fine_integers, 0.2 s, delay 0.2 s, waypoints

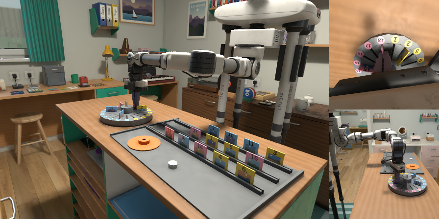R 587 -406 55, 1 0 -100, -17 98 -1, 2. Base. Camera 1288 346 336, -74 -60 -29, -63 77 2
58720,-40576,5520,-2722,31240,-74,181,0,0,0

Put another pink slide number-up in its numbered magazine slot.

58724,-40580,5539,-2726,31240,-76,1381,-6,6,0
